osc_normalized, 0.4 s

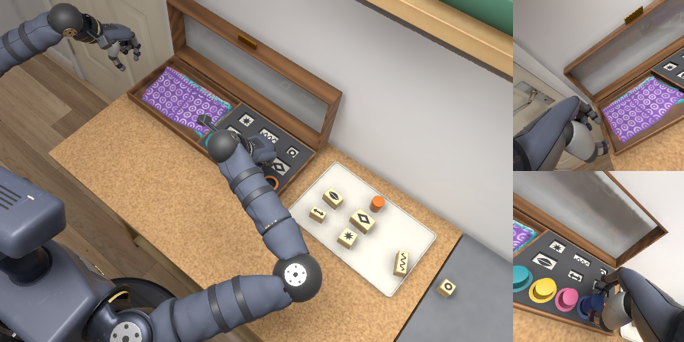R 567 -159 79, 0 0 -100, 97 -26 0, 24, tips 15 26 124, 25 64 125, 6 66 125, -10 42 56, -22 41 51. L 589 273 168, -1 -9 -100, -100 9 0, 19, tips 15 -23 124, 15 -70 126, 6 -43 74, -10 -41 66, -21 -39 60. Base. Camera 55 -492 1081, 43 27 -86, 57 -82 2

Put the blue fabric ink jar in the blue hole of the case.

[0.003, -0.003, -0.043, 0.000, 0.000, 0.000, 0.81, 0.000, 0.000, 0.000, 0.000, 0.000, 0.000, 0.000, 0.000, 0.000, 0.000, 0.000, 0.000, 0.000, 0.000, 0.000, 0.000, 0.000, 0.000, 0.000, 0.000, 0.000, 0.62, 0.000, 0.000, 0.000, 0.000, 0.000, 0.000, 0.000, 0.000, 0.000, 0.000, 0.000, 0.000, 0.000, 0.000, 0.000, 0.000, 0.000, 0.000]
